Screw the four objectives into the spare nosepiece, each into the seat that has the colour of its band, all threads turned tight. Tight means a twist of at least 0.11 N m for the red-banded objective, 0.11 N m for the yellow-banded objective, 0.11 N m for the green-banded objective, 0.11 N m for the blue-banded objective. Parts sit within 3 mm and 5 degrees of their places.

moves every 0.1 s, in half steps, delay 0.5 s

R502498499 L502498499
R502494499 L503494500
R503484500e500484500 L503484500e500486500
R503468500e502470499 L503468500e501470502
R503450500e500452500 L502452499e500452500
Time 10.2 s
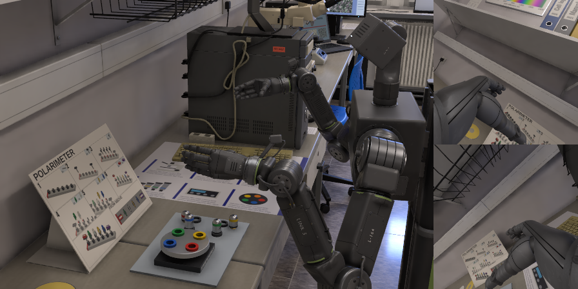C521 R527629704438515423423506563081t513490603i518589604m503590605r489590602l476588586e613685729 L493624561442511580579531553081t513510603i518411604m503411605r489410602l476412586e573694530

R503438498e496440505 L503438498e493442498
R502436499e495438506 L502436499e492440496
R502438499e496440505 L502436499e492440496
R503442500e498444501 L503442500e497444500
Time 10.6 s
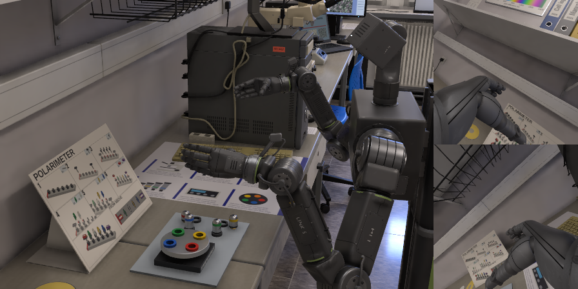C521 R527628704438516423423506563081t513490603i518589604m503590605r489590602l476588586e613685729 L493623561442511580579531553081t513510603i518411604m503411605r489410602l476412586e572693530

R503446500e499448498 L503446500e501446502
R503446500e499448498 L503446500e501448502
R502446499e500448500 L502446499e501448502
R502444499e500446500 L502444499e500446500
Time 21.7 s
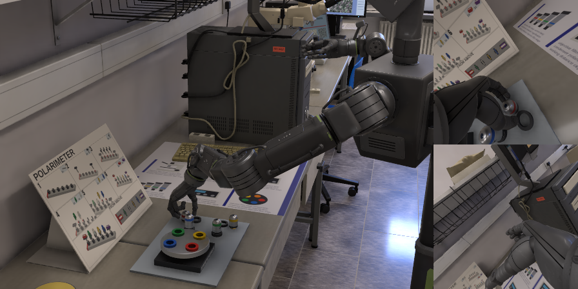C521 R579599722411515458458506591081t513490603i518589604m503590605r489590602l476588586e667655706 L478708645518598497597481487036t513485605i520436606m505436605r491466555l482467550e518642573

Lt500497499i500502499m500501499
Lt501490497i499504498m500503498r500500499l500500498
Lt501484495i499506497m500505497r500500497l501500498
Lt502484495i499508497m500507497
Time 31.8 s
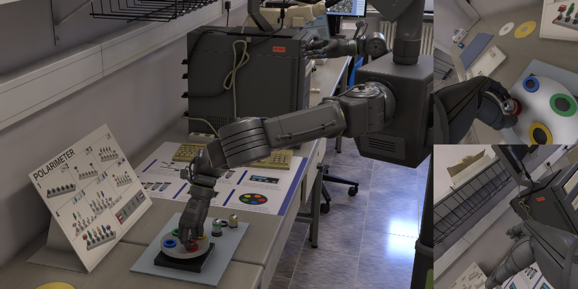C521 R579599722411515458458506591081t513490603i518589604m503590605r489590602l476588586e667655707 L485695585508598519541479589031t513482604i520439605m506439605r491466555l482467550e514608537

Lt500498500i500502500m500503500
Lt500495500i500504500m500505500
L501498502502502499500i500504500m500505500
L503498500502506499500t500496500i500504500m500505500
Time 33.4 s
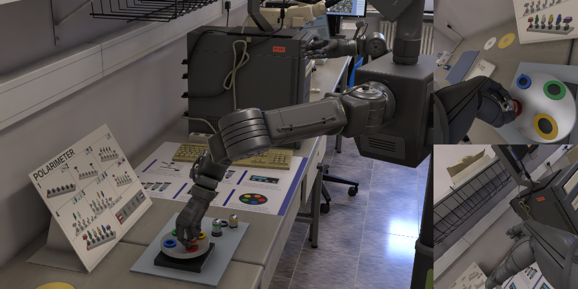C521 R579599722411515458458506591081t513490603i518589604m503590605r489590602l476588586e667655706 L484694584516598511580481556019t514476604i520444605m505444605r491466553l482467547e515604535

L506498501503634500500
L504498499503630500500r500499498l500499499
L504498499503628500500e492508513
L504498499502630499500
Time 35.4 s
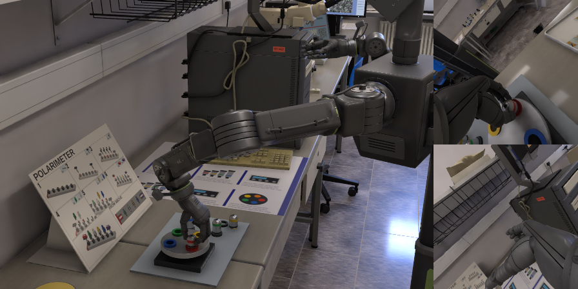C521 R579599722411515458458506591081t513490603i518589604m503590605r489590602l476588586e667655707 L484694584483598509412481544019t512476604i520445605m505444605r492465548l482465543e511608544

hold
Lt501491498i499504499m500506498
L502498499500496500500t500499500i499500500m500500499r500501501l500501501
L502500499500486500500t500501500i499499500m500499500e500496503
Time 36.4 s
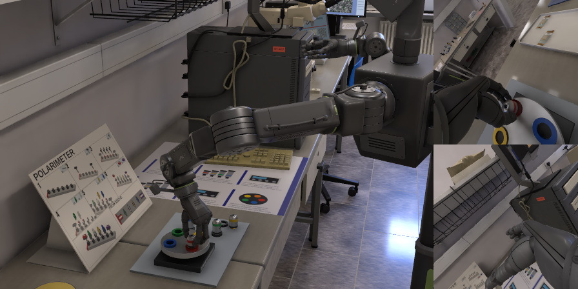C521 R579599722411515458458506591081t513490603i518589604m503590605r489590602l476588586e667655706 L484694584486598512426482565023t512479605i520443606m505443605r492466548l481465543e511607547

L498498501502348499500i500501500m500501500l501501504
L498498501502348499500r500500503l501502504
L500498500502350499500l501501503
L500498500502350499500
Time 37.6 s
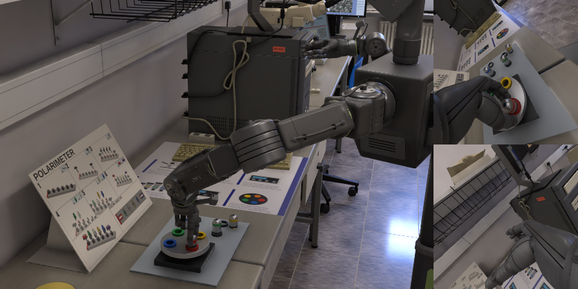C521 R579599722411515458458506591081t513490603i518589604m503590605r489590602l476588586e667655707 L484695584501598479502479402032t512483605i520439605m506439606r492467555l482467550e522607524

L497498500500350503500
L498498497500348503500
L500498497500348503500
L502498496498348501500
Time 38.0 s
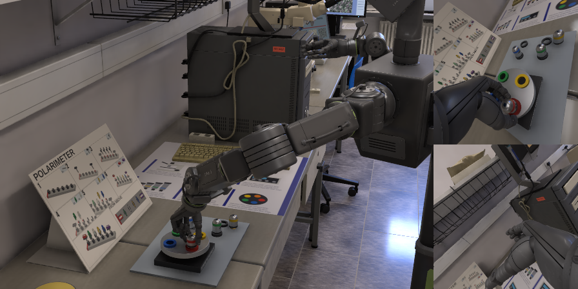C521 R579599722411515458458506591081t513490603i518589604m503590605r489590602l476588586e667655707 L485695584515598486569479430032t512483605i520439605m506439606r492467556l482467550e526607519

L505498496497348500500e456506571
L505500496499348498500e452486582
L503498498497348500500e450464590
L503498498497356500500e458462584
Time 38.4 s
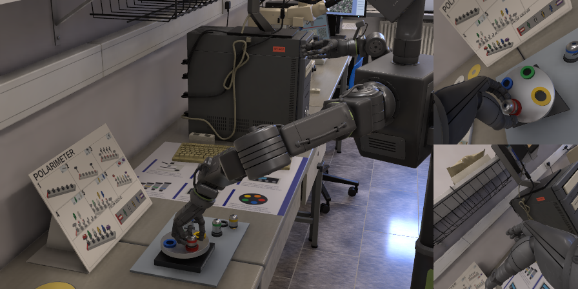C521 R579599722411515458458506591081t513490603i518589604m503590605r489590602l476588586e667655707 L485694584520598502598480507032t512483605i520439605m506439606r492467556l482467550e524609522

L503494498496396498500
hold
hold
L500498497500496500500
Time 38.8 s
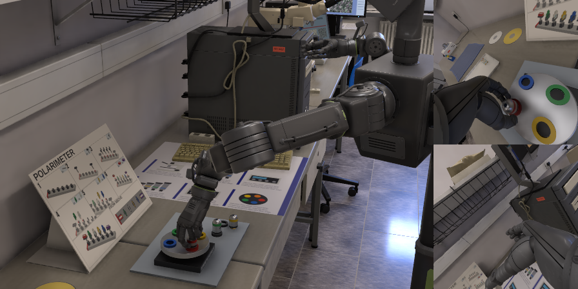C521 R579599722411515458458506591081t513490603i518589604m503590605r489590602l476588586e667655706 L485695585511598517557480579032t512483605i520439605m506439606r492467556l482467550e517610532

hold
hold
Lt501495500i500505500m500506500
hold
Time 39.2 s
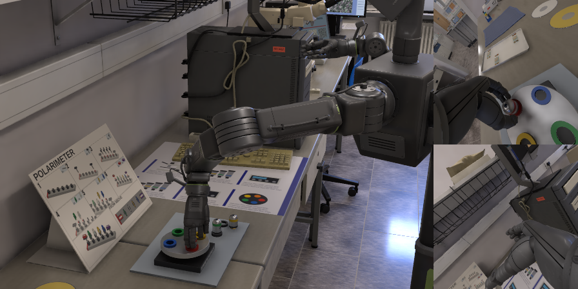C521 R579599722411515458458506591081t513490603i518589604m503590605r489590602l476588586e667655706 L485694585501598519506481598032t512483605i520439605m506439606r492467556l482467550e512606543

L503500500500502500500t500495500i500505500m500506500
L503500500500506500500t500495500i500505500m500501500
L503500500500518500500t500499500i500501500m500502499
L502500499500534500500t501489497i499506498m499507497r500499499l500500499e500494497
L500500500500572500500t502478492i498511496m499513495r500500497l500500498
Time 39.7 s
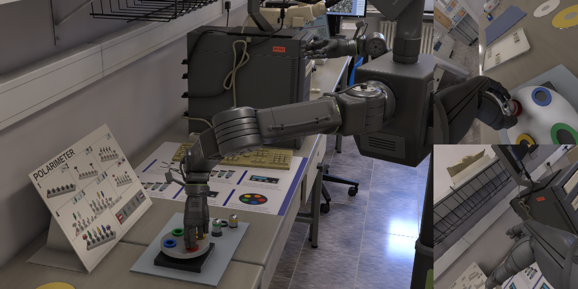C521 R579599722411515458458506591081t513490603i518589604m503590605r489590602l476588586e667655706 L484694584501598519505481598030t512482605i520440605m506440606r492467556l482467550e512606543

L498498501500610500500t502476491i498513496m499513495
L500498503501638502500t501481493i499510497m500510496l501500498
L501498502501648502500t501479492i499511497m500512495r500500498l501500498e536504428
L502498503501650502500t501476490i498512496m500513494r500500498e547518417
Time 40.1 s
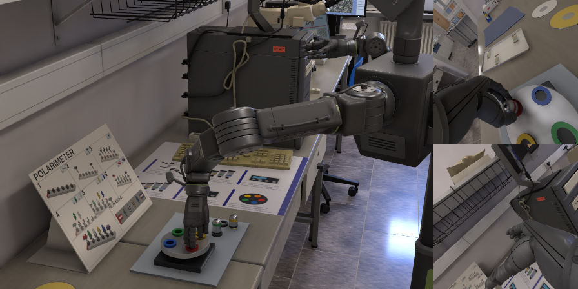C521 R579599722411515458458506591081t513490603i518589604m503590605r489590602l476588586e667655706 L484694584502598519509481598022t513478605i520444606m506443606r492467556l482467550e512606543

L502498503500650500500t501473489i498514496m500515494r500500498l500500498
L502498503500650500500t501474489r500500498l500500498
L504498502501650502500i498514495r500500498
L504498502503646500500r500500498l500500498
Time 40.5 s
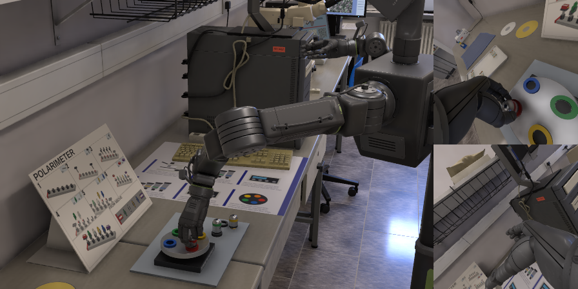C521 R579599722411515458458506591081t513490603i518589604m503590605r489590602l476588586e667655706 L484694584512598515558481579019t514477604i520445605m505444605r492467553l482467548e514604538

L506498501503640500500
L504498499502634499500
L504498499503628500500t503474489m499516493r500499499l500499499
L504498499500628500500e492506513
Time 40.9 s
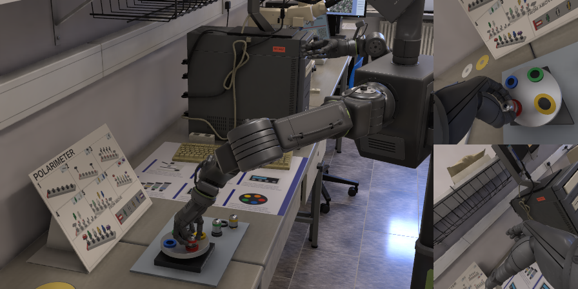C521 R578599721411516458458506591081t513490603i518589604m503590605r489590602l476588586e667655707 L484694584519598500598481506019t513476604i521445605m505444605r492467551l482467546e521607525

L504498499500630500500
L503498498500634500500
L503498498502642499500r499499499l500499500
L503498498500646497500
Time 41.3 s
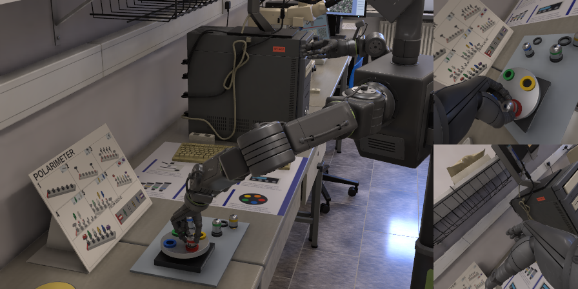C521 R578599722411516458458506591081t513490603i518589604m503590605r489590602l476588586e667655707 L484695585514598486570480431019t512476604i521445605m505443605r492467549l482467544e526606519

L503498498500650497500e456510571
L503498498500650497500
L503498498499650498500e460500576
L503498498499650498500
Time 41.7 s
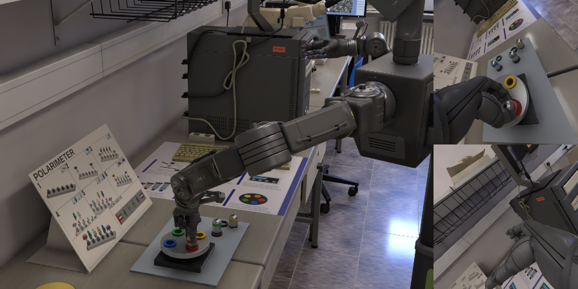C521 R579599722411515458458506591081t513490603i518589604m503590605r489590602l476588586e667655706 L485695584500598480504480402019t513476604i520445605m504444605r492466548l482466543e523607522

L502498496497650500500e469494569
L502498496498650501500e475484559
L502498496498650501500
L500498497498636501500e487482535
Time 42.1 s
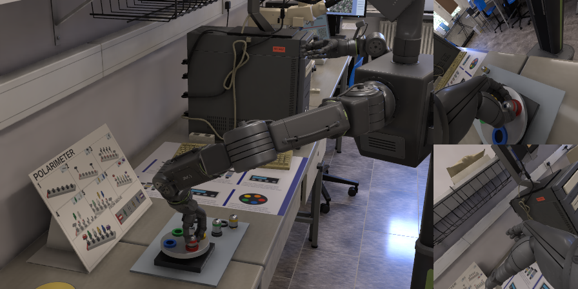C521 R579599722411515458458506591081t513490603i518589604m503590605r489590602l476588586e667655706 L484695584485598488428481434019t513476604i520445605m504444605r491465547l482465543e517609532

L500498497497592500500
L502498499500546500500
L502498499500514500500t502474490m501514494r500499499
Lt501482494i498509497m501511496
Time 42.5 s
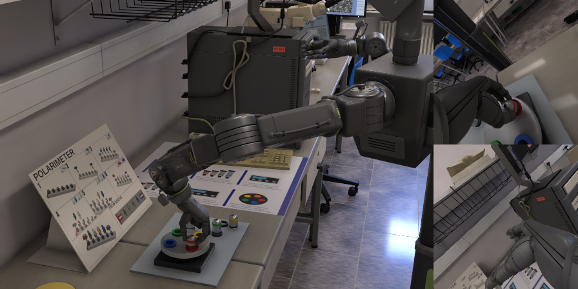C521 R579599722411516458458506591081t513490603i518589604m503590605r489590602l476588586e667655706 L484695584481598501402481502019t513476604i520445605m504444605r491465547l482465543e512609543

hold
Lm500510496
Lt501491498i499504499m500505499
L502498499501496502500t501500500i501500500m500499500
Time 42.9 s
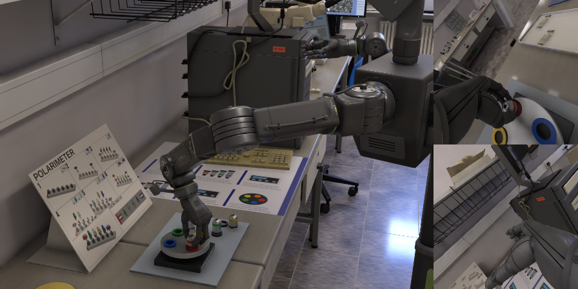C521 R579599722411515458458506591081t513490603i518589604m503590605r489590602l476588586e667655706 L484695584487598513428482567019t513476604i520445605m504444605r491465547l482465543e511606547

L502498499501486502500t500501500i500499500
L503498500500472500500t500501500i500498500m500498500
L503498500500440500500t500502500i500498500m500498500
L502498503500400500500t500503500i500496500m500496500e503506490
L502498503500370500500t501504500i500496500r500501503l500502502
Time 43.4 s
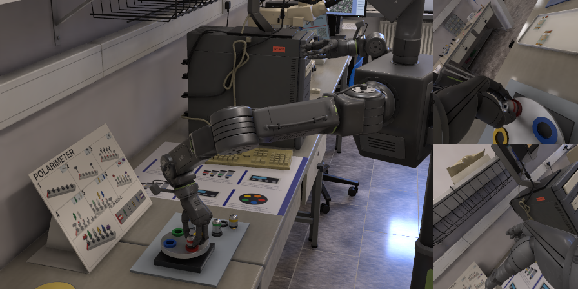C521 R579599722411515458458506591081t513490603i518589604m503590605r489590602l476588586e667655706 L484695584487598513429482568020t512477604i520445605m505444605r491464547l482465543e511606547

L501498502500354500500l500501502
L502498499502350499500t500501500r500501506l500502505e522502446
L500498500502348499500r500500504l500501503
L501498502502350499500r500500502l500500501
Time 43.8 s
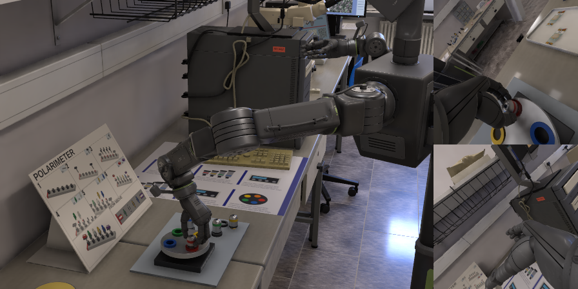C521 R579599722411515458458506591081t513490603i518589604m503590605r489590602l476588586e667655706 L484694585484598510416481551025t512480604i521442605m505441605r491464547l482465543e511607546

L500498503500350500500r500500502l501500501e535492433
L500498500500350500500
L500498500501348502500
L500498500503354500500r500500502l500500501
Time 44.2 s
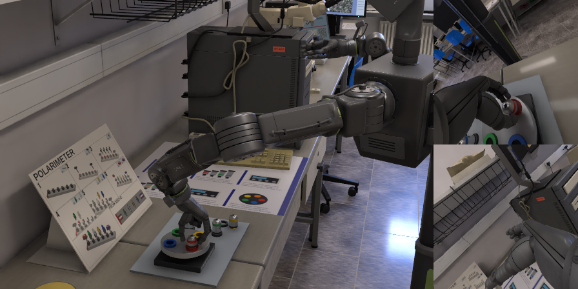C521 R579599722411515458458506591081t513490603i518589604m503590605r489590602l476588586e667655706 L484694584482598494406481472031t513483604i520439605m505439605r492466551l481467546e513608540

L501498502504364502500l500500501e538502451
L501498502504372502500l500500502
L501498502503374500500
L501496502503374500500e517510482
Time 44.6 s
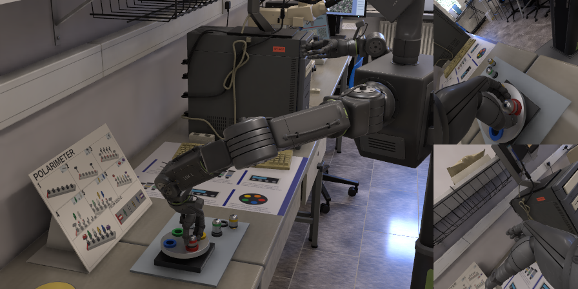C521 R579599722411515458458506591081t513490603i518589604m503590605r489590602l476588586e667655707 L484695584493598481461480410031t512482604i520439605m505439605r492466554l482467548e518607530

L500496500503366500500r500501500
L499498498501358502500
L496498498500350503500
L498498497500348503500
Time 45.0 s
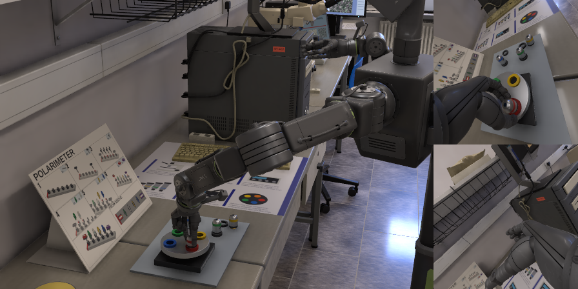C521 R579599722411515458458506591081t513490603i518589604m503590605r489590602l476588586e667655706 L484695584508598481538480410031t512482604i520439605m505439605r492466555l482467550e524607521

L499498498500348503500
L502498496498348501500e459510561
L503500498497348500500e454504572
L505500496499348498500e452486582
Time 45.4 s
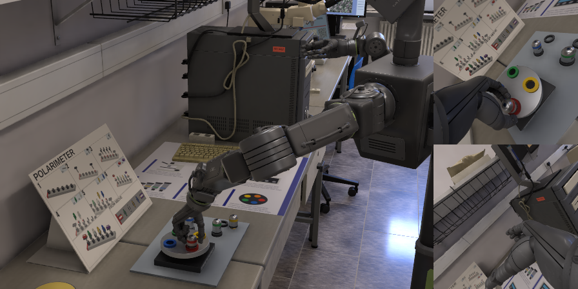C521 R579599722411516458458506591081t513490603i518589604m503590605r489590602l476588586e667655707 L485695584519598492590480462031t512482604i520439605m505439605r492466555l482467550e526608519

L506500498497350500500e452470586
L505498496497354500500e458464584
L503496498497392500500
L502494499497438500500
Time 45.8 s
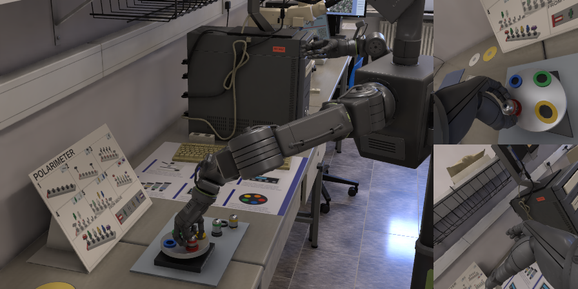C521 R579599722411515458458506591081t513490603i518589604m503590605r489590602l476588586e667655707 L484694584517598510587480546031t512482604i520439605m505439605r492467555l482467550e521611526

Le494492515
hold
hold
hold
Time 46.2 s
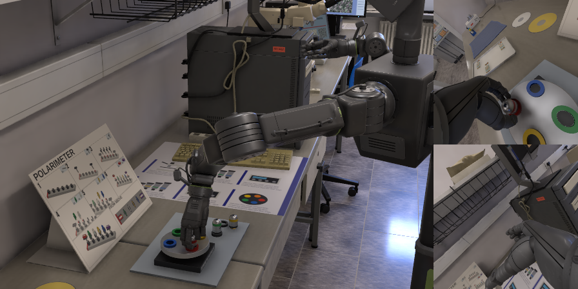C521 R579599722411515458458506591081t513490603i518589604m503590605r489590602l476588586e667655706 L485695585504598519522480595031t512482604i520439605m505439605r492467555l482467550e513607539

L502500499
hold
hold
L503500498
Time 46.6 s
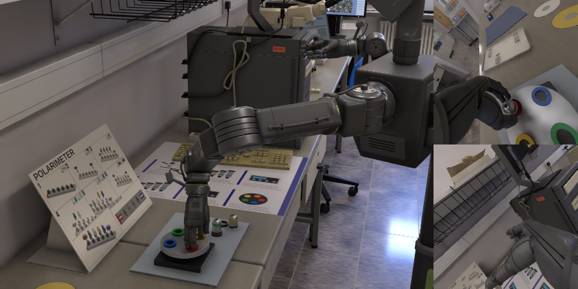C521 R579599722411516458458506591081t513490603i518589604m503590605r489590602l476588586e667655706 L484694584501598519505481598031t512482604i520439605m505439605r492467555l482467550e512606543

hold
L502500499
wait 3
Lt500498500i499501500m500503500
L502498499500502500500t500495500i499504500m500505500
Lm500505500
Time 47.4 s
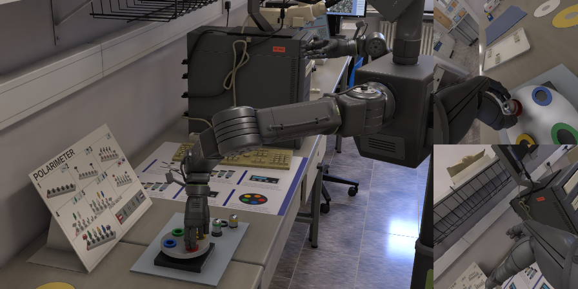C521 R579599722411515458458506591081t513490603i518589604m503590605r489590602l476588586e667655707 L485695584501598519505481598031t512482604i520439605m505439605r492467555l482467550e512605543

L502498499502506499500t500496500i500504500m500506500
L502498499502516499500t500499500i500504500m500506500
L502498499500534500500t500501500i500504500m500501499
L500500500500572500500t500494499i500501500m500504498e507492482
L500500500500610500500t501482495i499506498m500508496r500499498l500500498
L500500503501638502500t502477493i499508497m499510496r500500497l501500498
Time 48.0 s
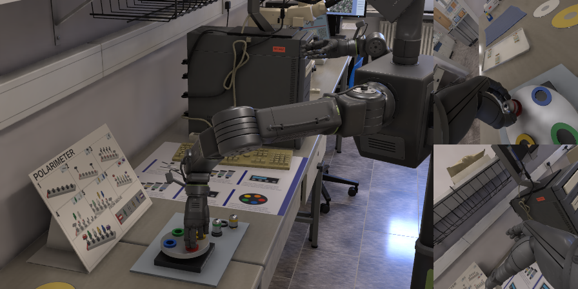C521 R579599722411515458458506591081t513490603i518589604m503590605r489590602l476588586e667655707 L484695584501598519506481598024t512479604i520442605m505442606r492467555l482467550e512605543

L501500502501648502500t502476492i499510497m499512496e536506428
L502498503501650502500t502475490i499511497m499514495r500500498l501500498e547522419
L501498502501650502500t502473489i498513496m500515494r500500498
L502498503501650502500m500516493r500500498l500500498
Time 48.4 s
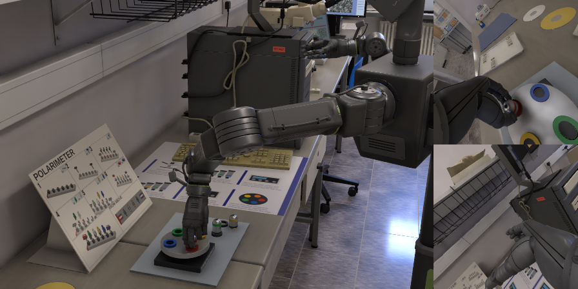C521 R579599722411515458458506591081t513490603i518589604m503590605r489590602l476588586e667655707 L484695584505598518523481595023t513479605i520444605m505444605r492467555l482467550e512605542

L502498503501650502500r500500498l500500498
L504498502503646500500t501474489r500500498
L504498502503642500500
L504498502503636500500r500499498l500499498
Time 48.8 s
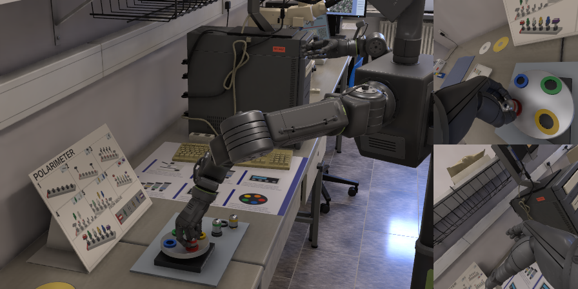C521 R579599722411515458458506591081t513490603i518589604m503590605r489590602l476588586e667655706 L485695584517598509586481548020t513476604i520444605m504444605r492466553l482467548e517605531

L506498501501630502500
L504498499501626502500e491510514
L504498499500628500500
L504498499502634499500t501475489i499514495r500499499l500499499
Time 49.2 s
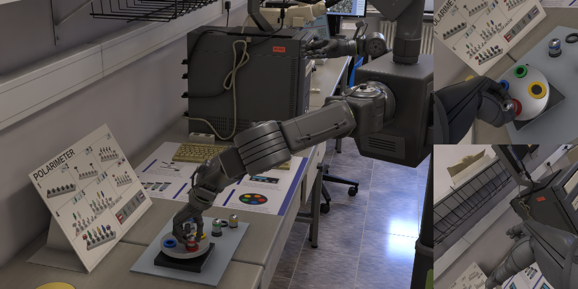C521 R578599721411516458458506591081t513490603i518589604m503590605r489590602l476588586e667655706 L484695584518598492591480465019t513476604i519443605m504444606r492467550l482467546e524606521

L504498499500642497500
L506500498500648497500
L506498498500650497500e460514566
L506500498500650497500r499499499e457506575
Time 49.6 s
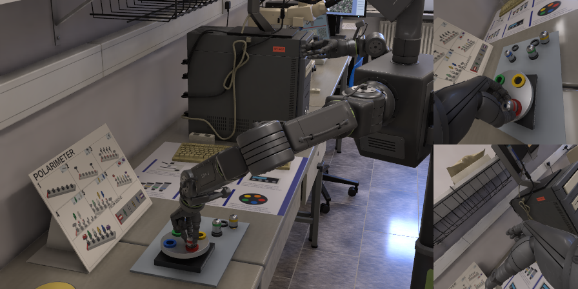C521 R578599722411516458458506591081t513490603i518589604m503590605r489590602l476588586e667655706 L484695584507598482540480411019t513475604i519443605m504444606r492466548l482466544e525606520

L505498496499650498500
L505498496500650500500
L504498495498650501500e471492565
L502498496498650501500e476480558
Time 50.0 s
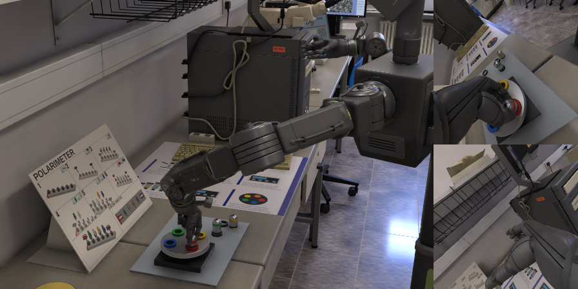C521 R579599722411515458458506591081t513490603i518589604m503590605r489590602l476588586e667655706 L484695584492598482463480409019t513475604i520444605m504444606r492465548l482465543e521609526

L502498496498650501500
L500498497500636500500e487482535
L500498497500592500500
L502498499500546500500
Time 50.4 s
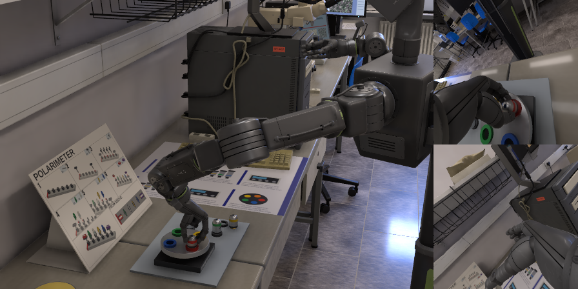C521 R578599722411516458458506591081t513490603i518589604m503590605r489590602l476588586e667655706 L484695584482598495406481471019t511476604i520445604m504444605r491464547l482465543e514610538

L502498499
hold
hold
hold
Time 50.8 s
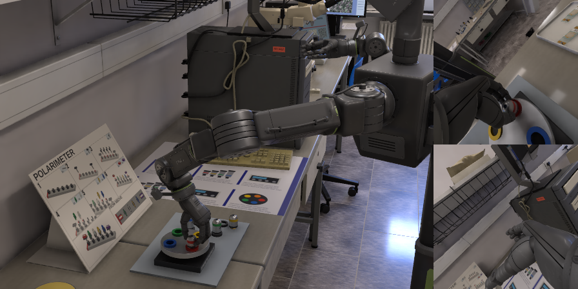C521 R579599722411515458458506591081t513490603i518589604m503590605r489590602l476588586e667655706 L485695584484598510417481552019t511477604i520445604m504445605r491464547l482465543e511607546

hold
hold
L502496499t503473489i498512497m501515494
hold
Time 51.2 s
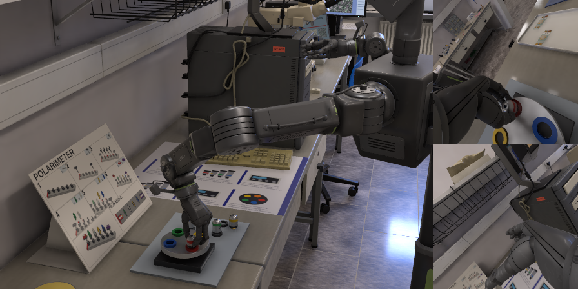C521 R579599722411515458458506591081t513490603i518589604m503590605r489590602l476588586e667655706 L484695584487598513429482568019t511477604i520445604m504445605r491464547l482465543e511606547

hold
L502496499
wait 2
Lt502482494i499508497m499510496
L502496499501494502500t500496499i500502499m500503499
